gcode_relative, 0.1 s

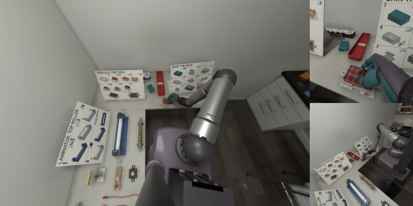R 507 105 869, -9 56 -82, 98 19 2, 6, tips 16 33 123, 15 63 125, 7 44 65, -10 42 58, -21 41 53. Base. Camera 6 163 1769, 44 7 -89, 16 -99 0

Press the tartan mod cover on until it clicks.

G91 G1 X-0.1 Y-0.2 Z1.4 A0.0 B0.0 C0.0 S12.8
M100 (thumb) -0.1 -4.1 0.6
M100 (index) 0.6 2.1 0.7
M100 (middle) 0.0 -0.8 6.4
M100 (ring) 0.0 -1.4 5.4
M100 (little) 0.8 -1.5 5.5
